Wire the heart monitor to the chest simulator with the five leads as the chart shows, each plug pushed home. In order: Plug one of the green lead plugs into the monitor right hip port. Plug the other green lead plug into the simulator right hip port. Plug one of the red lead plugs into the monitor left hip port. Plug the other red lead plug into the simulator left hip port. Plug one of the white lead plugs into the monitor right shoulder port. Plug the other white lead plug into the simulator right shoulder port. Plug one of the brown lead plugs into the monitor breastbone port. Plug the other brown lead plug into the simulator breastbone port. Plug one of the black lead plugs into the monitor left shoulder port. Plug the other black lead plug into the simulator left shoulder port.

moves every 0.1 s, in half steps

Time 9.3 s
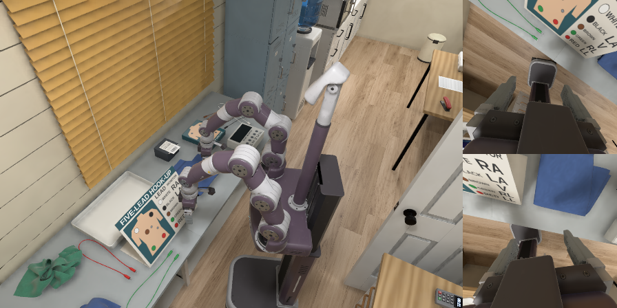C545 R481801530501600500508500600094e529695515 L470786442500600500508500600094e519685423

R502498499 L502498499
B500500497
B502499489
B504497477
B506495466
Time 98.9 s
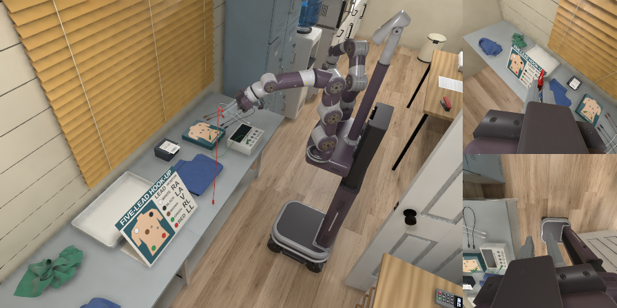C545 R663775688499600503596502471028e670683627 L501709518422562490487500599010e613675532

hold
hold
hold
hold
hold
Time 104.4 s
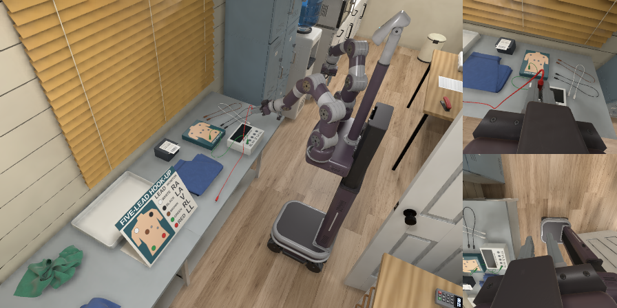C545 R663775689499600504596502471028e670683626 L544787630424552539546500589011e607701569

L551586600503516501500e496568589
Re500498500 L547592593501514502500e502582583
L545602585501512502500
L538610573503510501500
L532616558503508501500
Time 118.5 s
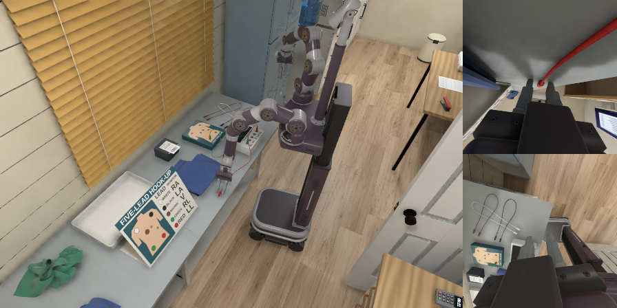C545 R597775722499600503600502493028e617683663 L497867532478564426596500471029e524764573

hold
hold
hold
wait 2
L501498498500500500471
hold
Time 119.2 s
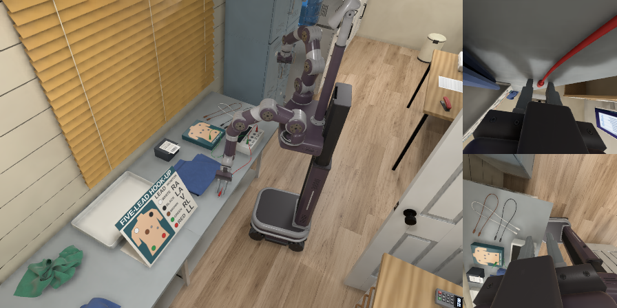C545 R597775722499600503600502493028e617683663 L497867532478564427596500471023e524763573

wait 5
L502500499
L502500501
hold
hold
hold
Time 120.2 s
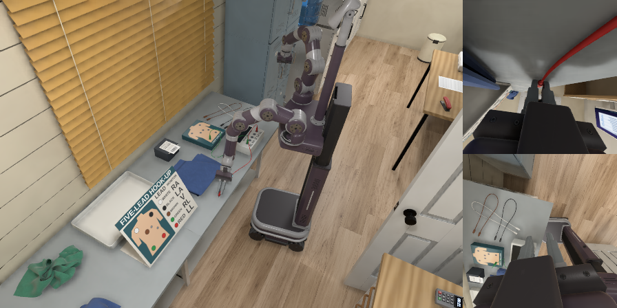C545 R597775722499600503600502493028e617683663 L497867532478564426596500471011e524763573

L506472505504496499500
L512442511505492494500
L517414522506488492500
L521396531508486491500
L529380542512486490500
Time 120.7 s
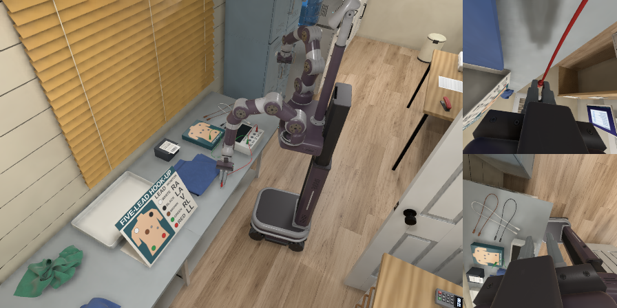C545 R597775722499600503600501493028e617683663 L501848538487570429598497479011e525745576

L533374551514488490500
L535374557514490492500
L536374560515492496500
L536376560516494499500
L536374558517496501500
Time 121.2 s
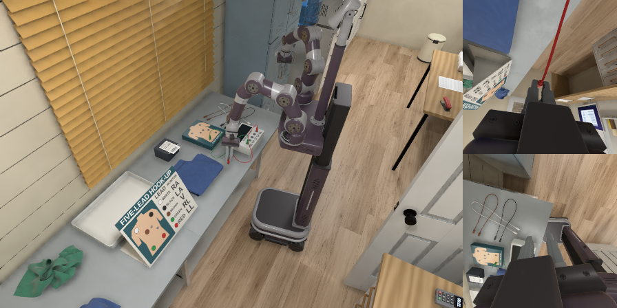C545 R597775722499600503600501493028e617683663 L510815554492580440599497483011e538710580

L536374554518500505500
L540374553519502507500
L545376554520502511500
L547380555524502512500
L549386561529504513500
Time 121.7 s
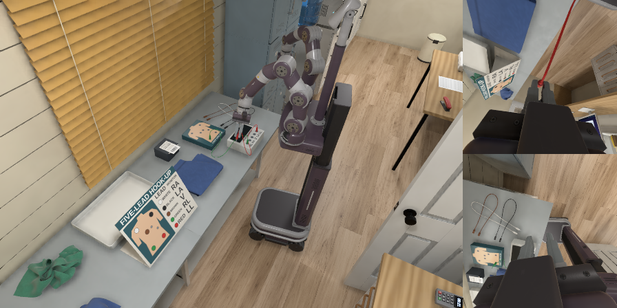C545 R597775722499600503600501493028e617683663 L522783569481588457597511480011e570683575

Re500502500 L545390570535504513500e624444448
L538398581541506513500e611460445
L528406590545508512500e593478448
Re501498502 L517408597546508510500e572488454
L508408602548510507500
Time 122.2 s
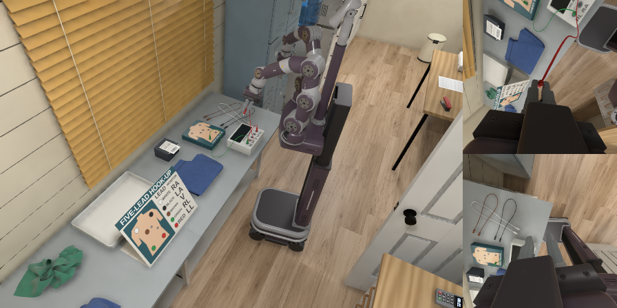C545 R597775722499600503600502493028e617682664 L530757592469595493594530482011e597674561

L498410602548510507500
L486408602547510505500
L462416598542508502500
L435430592540506501500
L403470569530502496500
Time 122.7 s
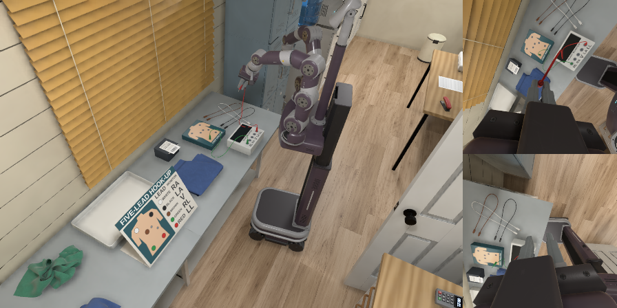C545 R597775722498600503600502493028e617682663 L521737617468590530592537488011e597673561

L381512543520498490500
L374552519513494488500
L382578503508492485500
L400598493506494484500
L417612493507496481500
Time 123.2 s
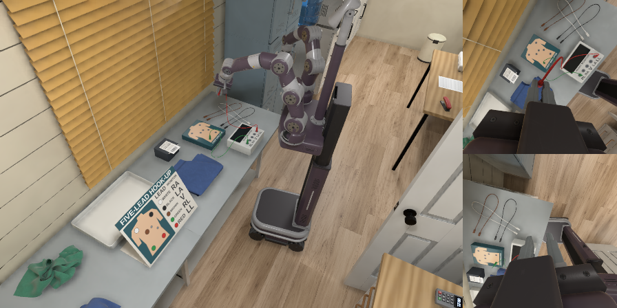C545 R597775722498600503600502493028e617682663 L492755621481591536597522494011e566679575

L436622502509496481500
L449632512513498480500
L465634525515500481500
L479634537515502481500
L495630554516504483500
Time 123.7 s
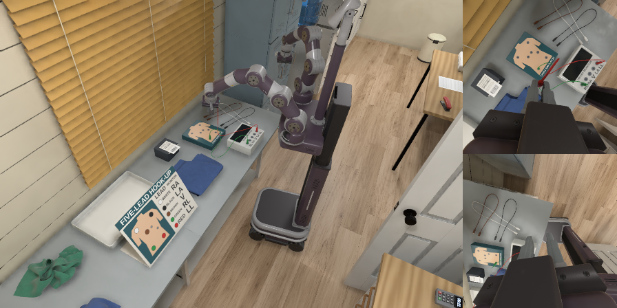C545 R597775722499600503600502493028e617682663 L481786627498589545600505495011e539700581

L507624569517506487500
Re500502500 L516614583519506493500e450588544
L523606595519508494500e462590550
L527608594520508498500e471598552
L526610584519506501500e480600547
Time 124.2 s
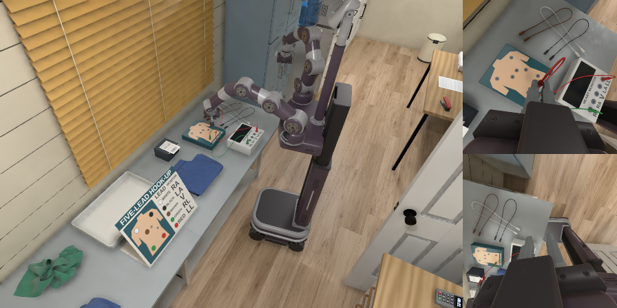C545 R597775722499600503600502493028e617683663 L486819651510580559599497487011e526725593

L519612559513502502500e484600538
L512608536509500504500
L507594519507496504500
L505576509505494503500
L503554503
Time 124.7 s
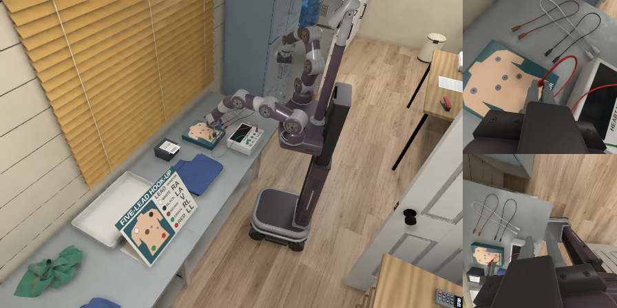C545 R597775722499600503600502493028e617683663 L488844659508577564599499488011e524747600

L502536499501496502500
L502516499
hold
L501498498
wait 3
L502500499
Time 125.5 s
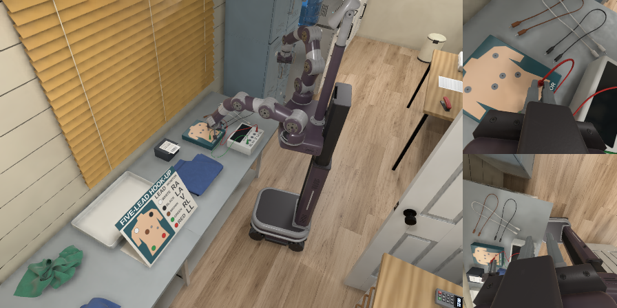C545 R597775722499600503600502493028e617683663 L488847659507577564599500489011e524752600

L500504500
L498506501
L498508501
L500508500
L501510498
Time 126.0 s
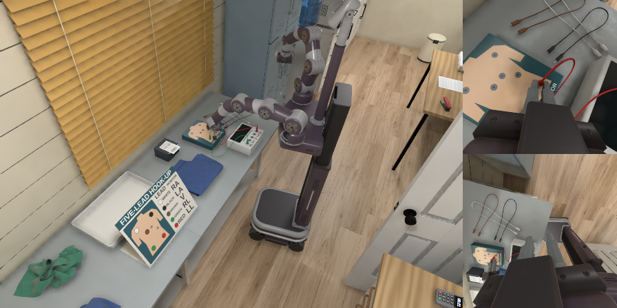C545 R597775722499600503600502493028e617683663 L487849660507577564599500489011e524754600

L501508498
L501510498
L501510498
L501510498
L503510497
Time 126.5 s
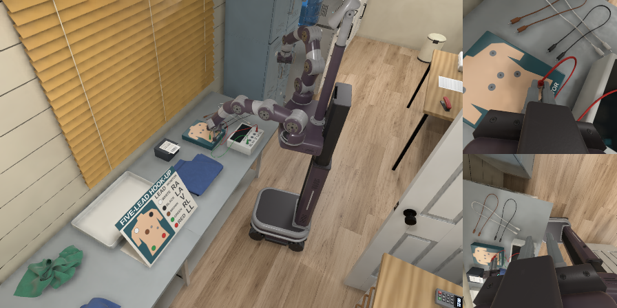C545 R597775722499600503600502493028e617683663 L487852660507576565599500489011e524757600

L503514497
L503514495
L503514495
L503516495
L503520497
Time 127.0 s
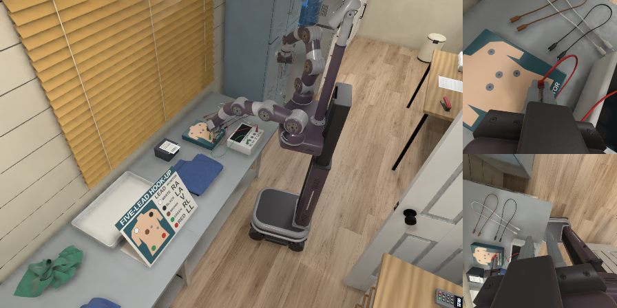C545 R597775722499600503600502493028e617683663 L487854660507576565599501489011e524760600

L503522497
L503522497
L503524495
L503528495
L499500498498500501500
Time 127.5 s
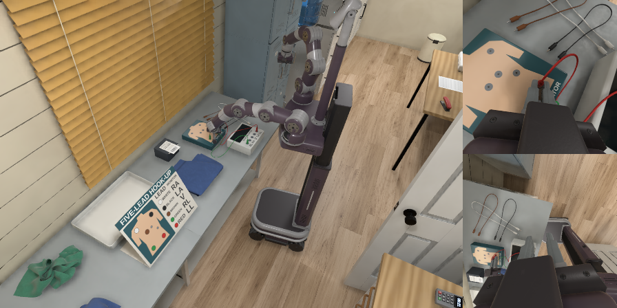C545 R598775722498600503600502493028e617683663 L487855660507575566599501489011e524763599

L501500498
hold
hold
hold
hold
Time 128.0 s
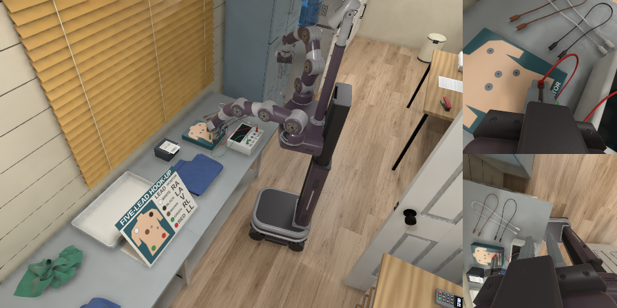C545 R597775722499600503600502493028e617683663 L487855660507575565599501489011e524761600

L503500497498498499500
L503498497
hold
hold
hold
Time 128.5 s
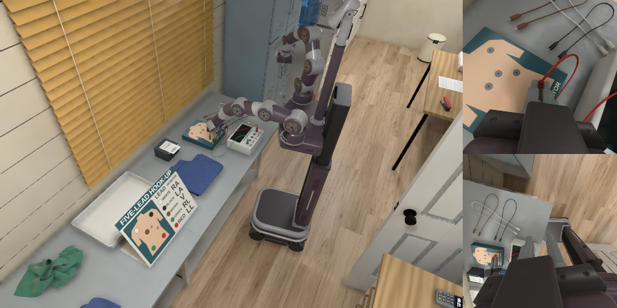C545 R597775722499600503600502493028e617683663 L487855660506576565599500490011e524760600

L503500497498500501510
L503500497498500501508
hold
hold
L501494496
L500474485
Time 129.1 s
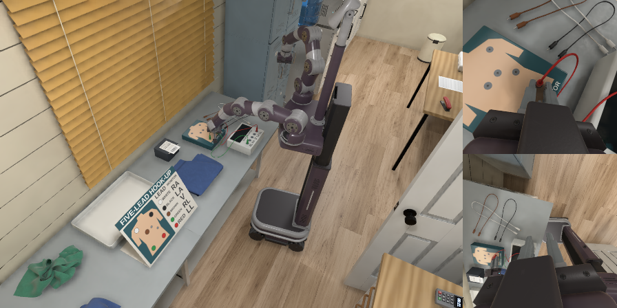C545 R597775722499600503600502493028e617683663 L488855660506577564599501490019e524760600

L498450471502500499509
L497424459
L497404455500500500500
L499386459500494500500
L502378462501488502500
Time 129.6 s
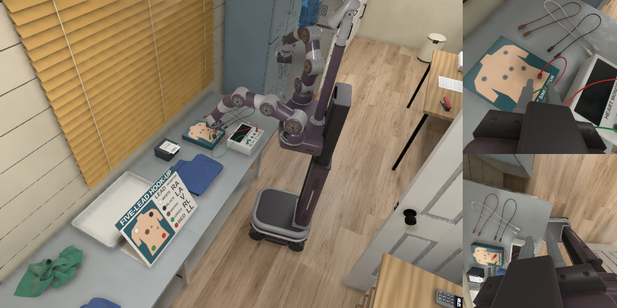C545 R597775722499600503600502493028e617683663 L486835651504576565600501493028e524738594

L504378457503482503500
L506380448503480503500
L508388433501476504500
L510398418502474506500
L511408409502470508500
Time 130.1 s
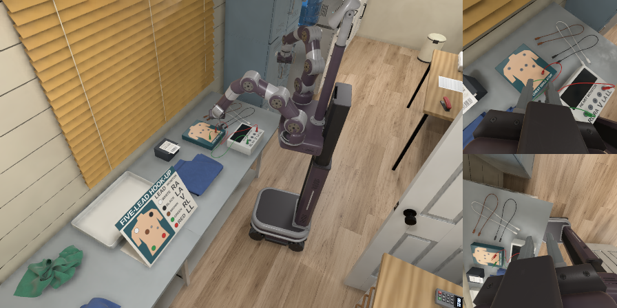C545 R597775722499600503600501493028e617683663 L487805635486574566599507514028e535708583

L512414403502468508500
L512420399502468506500
L511422395500468506500e571430448
Re499498502 L511424395498468509500e574434452
L511422393498466509500
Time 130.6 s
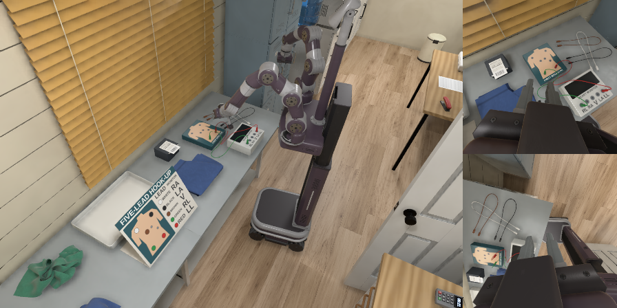C545 R597775722499600503600501493028e617682664 L490783609461571559590514542028e553688568

L512424390498466507500
L512422388496468507500
L510424389496472507500
L510426391498474507500
L509434395497478505500
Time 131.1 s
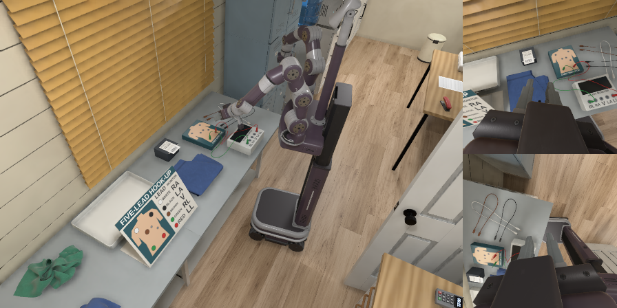C545 R597775722499600503600502493028e617682664 L493764580442568544573520565028e576677560

L508444404497484503500
L506460419496490501500
L503472432498494501500
L503482451
L503490468
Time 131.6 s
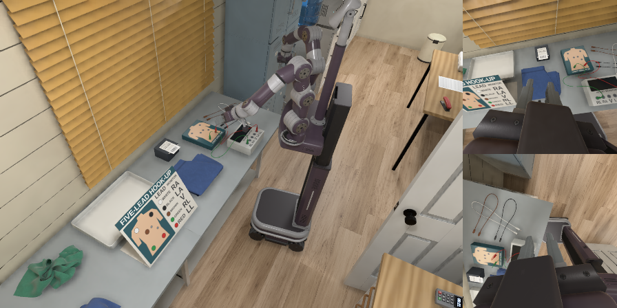C545 R597775722499600503600502493028e617682664 L494754561437568538567523570028e582675558

L501494483
L500498494
hold
hold
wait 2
B499499502
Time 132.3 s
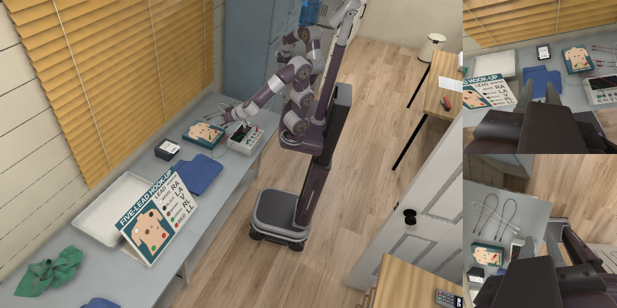C545 R597775722499600503600502493028e617682663 L494753558437568538567523570028e582675558

B497497509
B495495518
B492492527
B489489537
B487485546
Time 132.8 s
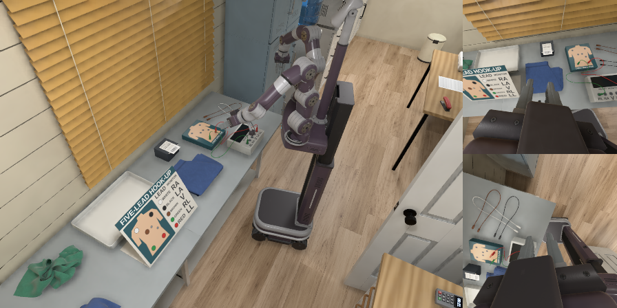C545 R592775722499600503600501501028e617682665 L502754551435568533562523575028e590675557

B485483554
B483481560
B481479567
B479477573
B478475577
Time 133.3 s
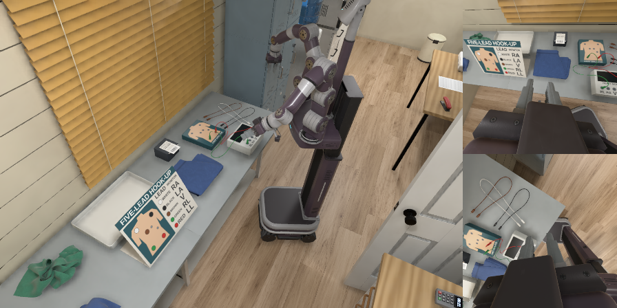C545 R577775720498600503597501524028e614682671 L529753533429568517543523587028e613675559

B478474580
B478474582
B477474583
B477473583
B477474581
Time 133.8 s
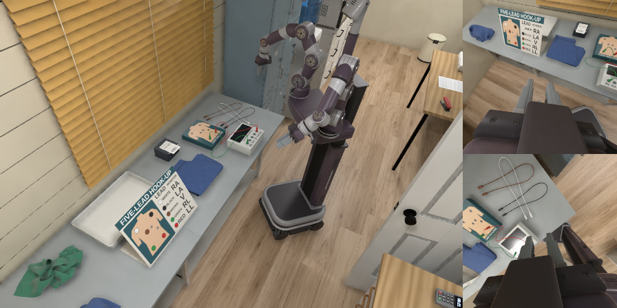C545 R559775712497600502586502552028e609682676 L569753519427568495515523596028e642675570

B478475578
B479476574
B480477570
B482480564
B484482557
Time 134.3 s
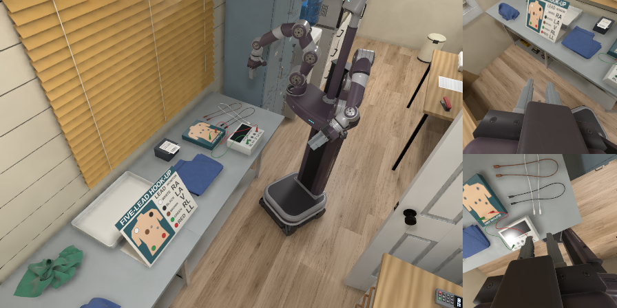C545 R546775702497600501569502572028e604682680 L607753519431568476489523597028e663675586

B486485550
B488487541
B491490532
B494493523
B496496514
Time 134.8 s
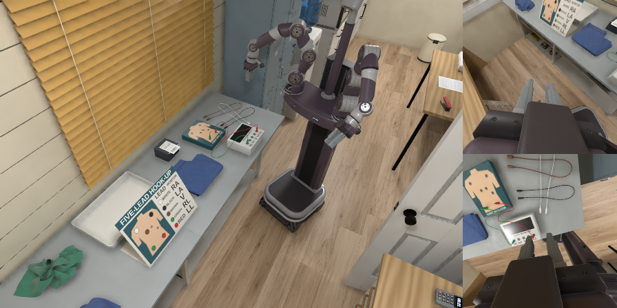C545 R540775695497600500558502582028e600682681 L626753522435568466475523594028e672675597

hold
hold
hold
E495500
E476502
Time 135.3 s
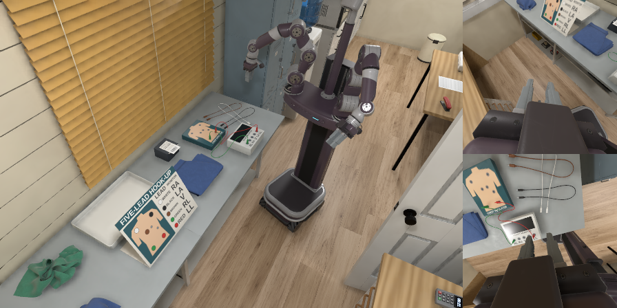C545 R540775694497600500557502582028e600682682 L628753522435568466474523594028e673675598

E444506
E410510
E382513
E368515
E368515
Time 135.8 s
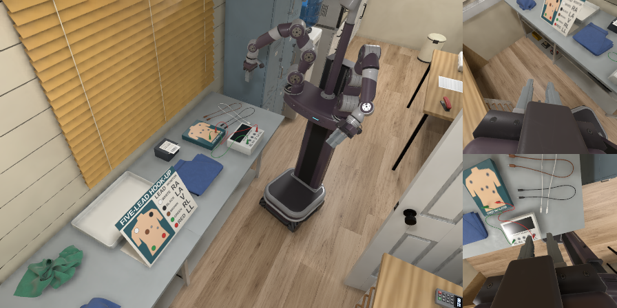C545 R540775694497600500557502582028e600682682 L628753522435568466474523594028e673675597

E385513
E416509
hold
hold
hold
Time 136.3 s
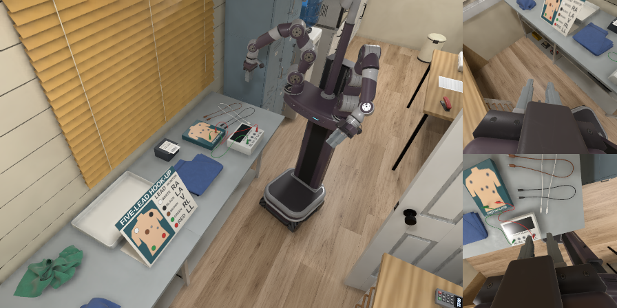C545 R540775694497600500557502582028e600682682 L628753522435568466474523594028e673675597

hold
hold
hold
hold
R502480500500500500510
R502472500498502498500e504488499
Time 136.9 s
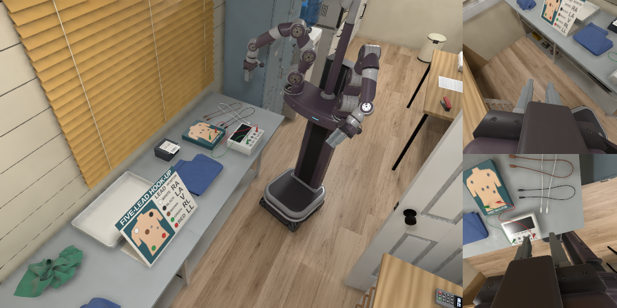C545 R540773694496600500557502582038e601682681 L628753522435568466474523594028e673675597

R500510502491506495500e475488508 Le499498496
R499562504487508492500e438498519 Le500502498
R499604504482512486500e408516532 Le500504502
R499622504477516483500e393540542
R498628502475518479500e388564551
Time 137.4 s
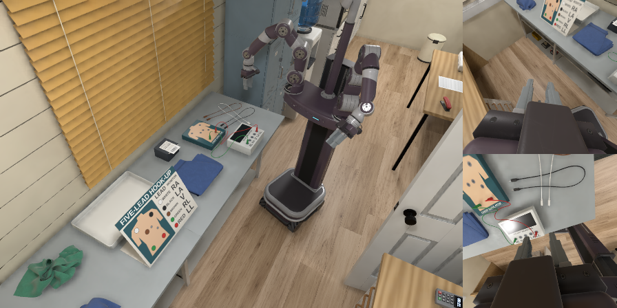C545 R540794695508598484566507575038e583685688 L627753522435568466474523594028e673675597

R500624502475518479500e393580556
R502622502475518479500e398590561
R502620502474520477500
R500618502476518477500
R500620502478516477500
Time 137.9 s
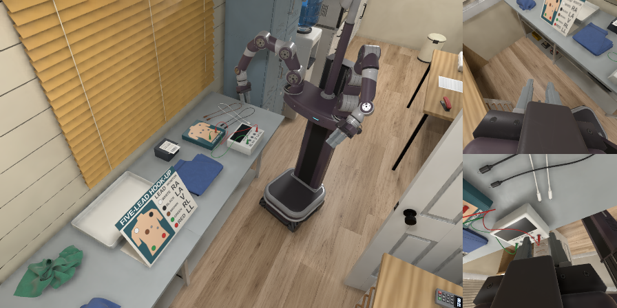C545 R540826695524588460579506561038e557710704 L627753522435568466474523594028e673676598

R502618502481516479500
R502616502483514480500
R502608502486510486500
R502598502490508489500
R504580499495506493500e484586516
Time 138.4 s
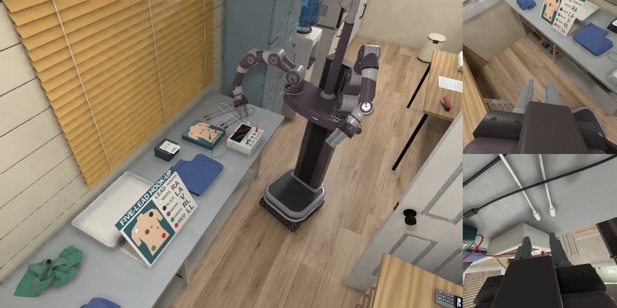C545 R540855695533577446585500552038e546744714 L627753522435568466474523594028e673676598

R506566497
R505550495500502500500
R504532497
hold
R502502500
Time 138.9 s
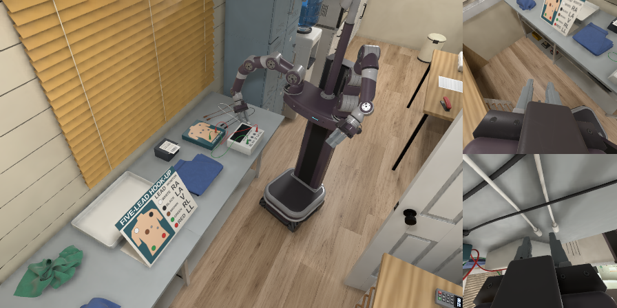C545 R541864695534576445586500551038e544756715 L627753522435568466474523594028e673676598

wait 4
R504498497
hold
R502498498
hold
hold
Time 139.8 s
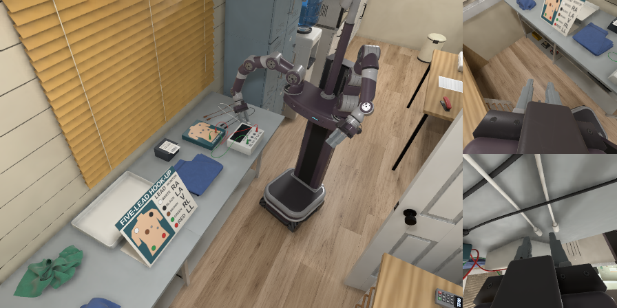C545 R541864694533576445586500551038e544756715 L627753522435568466474523594028e673676598

R502500498500500500490
R501502496
R499506496500500502500
R499506494
R499508494
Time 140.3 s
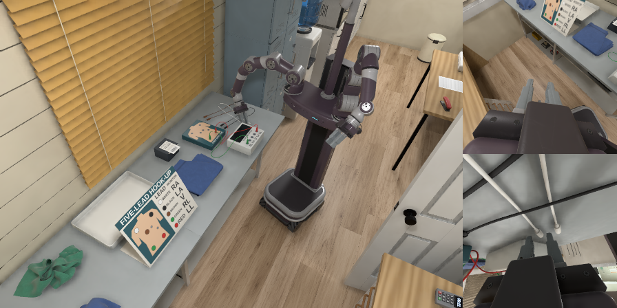C545 R540866693533577445586500551028e544757714 L627753522435568466474523594028e673676598

R501508496
R504508497
R504508497
R504506499
R504504499
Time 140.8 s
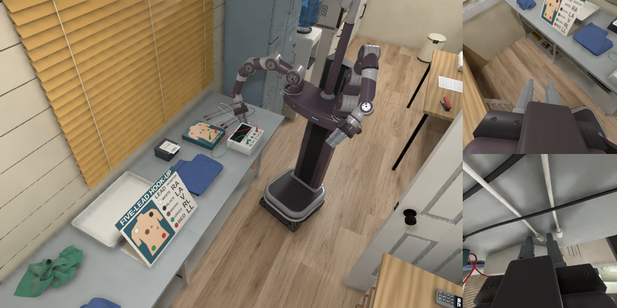C545 R541868693533577445586500551028e544759714 L627753522435568466474523594028e673676598

R502506500
R502506498
R504504497
R504506497
R502498500
